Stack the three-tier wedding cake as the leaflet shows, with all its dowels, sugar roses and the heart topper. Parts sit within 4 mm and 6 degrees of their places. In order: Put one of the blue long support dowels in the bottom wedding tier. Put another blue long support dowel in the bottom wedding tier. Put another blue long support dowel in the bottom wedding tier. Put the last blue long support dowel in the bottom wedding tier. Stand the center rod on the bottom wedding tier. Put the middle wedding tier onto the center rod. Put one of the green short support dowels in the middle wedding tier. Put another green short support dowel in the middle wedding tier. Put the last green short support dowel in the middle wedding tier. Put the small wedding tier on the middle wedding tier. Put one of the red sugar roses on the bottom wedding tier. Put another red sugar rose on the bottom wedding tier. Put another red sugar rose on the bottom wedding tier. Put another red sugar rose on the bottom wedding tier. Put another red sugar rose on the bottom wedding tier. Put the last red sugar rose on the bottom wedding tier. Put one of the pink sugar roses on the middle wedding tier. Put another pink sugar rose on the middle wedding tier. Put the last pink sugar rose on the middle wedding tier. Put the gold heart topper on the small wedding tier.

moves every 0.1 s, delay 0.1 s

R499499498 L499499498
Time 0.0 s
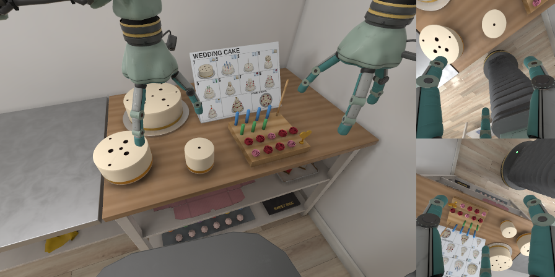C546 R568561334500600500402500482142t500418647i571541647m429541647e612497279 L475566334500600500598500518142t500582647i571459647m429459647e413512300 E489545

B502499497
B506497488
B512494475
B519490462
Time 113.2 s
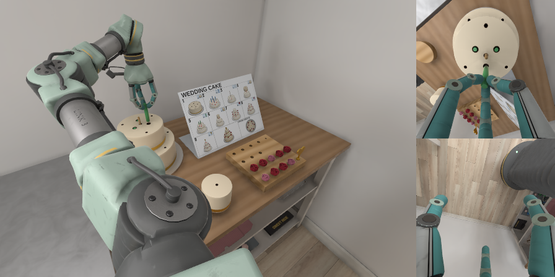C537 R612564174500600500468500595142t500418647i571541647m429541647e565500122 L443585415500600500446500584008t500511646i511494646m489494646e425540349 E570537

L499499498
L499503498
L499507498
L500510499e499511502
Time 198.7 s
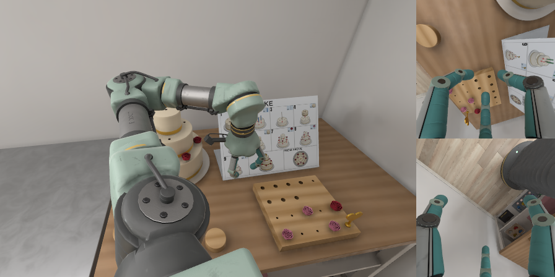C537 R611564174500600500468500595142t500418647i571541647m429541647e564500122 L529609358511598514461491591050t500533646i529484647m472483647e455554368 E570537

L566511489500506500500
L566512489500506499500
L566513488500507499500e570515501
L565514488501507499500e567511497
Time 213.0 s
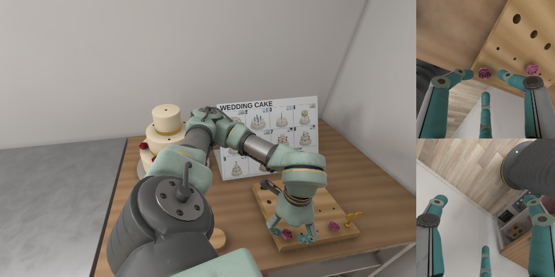C537 R611564174500600500468500595142t500418647i571541647m429541647e564500122 L556633321514599502536493593050t500533647i529484647m471484646e498578369 E570537

L500521500t500495500i496503500m504502500
L500521500t500495500i496503500m504502500
L499515500t500495500i496503500m504502500
Lt500495500i495502500m504502500
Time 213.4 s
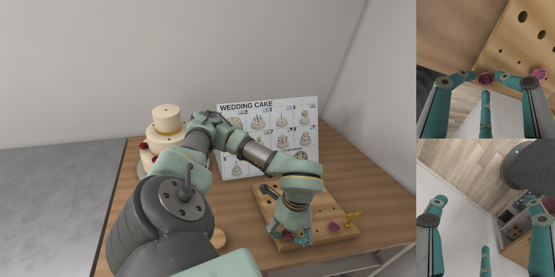C537 R611564174500600500468500595142t500418647i571541647m429541647e564500122 L556639321513599502536493593039t500527647i524486647m476486646e497581368 E570537

Lt500495500i495502500m504502500
Lt500495500i496502500m504502500
Lt500495500i496503500m504502500
Lt500501500i498501500m504502500
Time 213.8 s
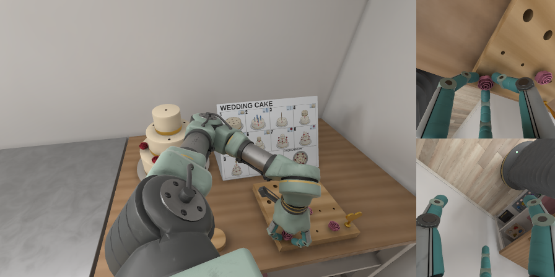C537 R611564174500600500468500595142t500418647i571541647m429541647e564500122 L556641321514599502536493593028t500521647i519489647m480488646e497582368 E570537

Lt500498499m501501499
L499493500t500494497i494504497m505503497
L499482500t500490496i490506495m508505495
L499471501t500490496i488507494m510506495
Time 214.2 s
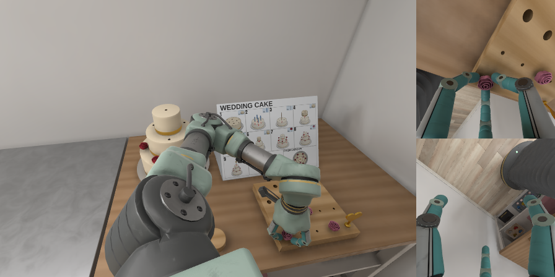C537 R611564174500600500468500595142t500418647i571541647m429541647e564500122 L556641321513599502536493593025t500520647i518489647m482489646e497582368 E570537

L498465501500501500500
L492464508500502500500
L483464518500504500500
L473464529500505500500
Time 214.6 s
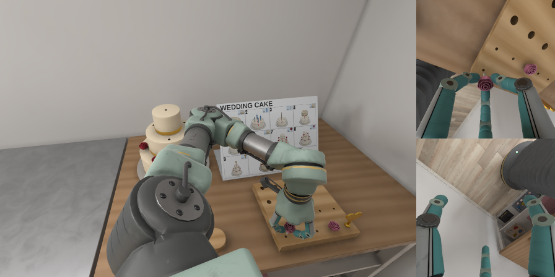C537 R611564174500600500468500595142t500418647i571541647m429541647e563500122 L554628323514599502538493592024t500519646i517490646m483490646e494575370 E570537

L466463537500506500500
L461463541500506500500
L459463541500506500500
L458463540500506500500
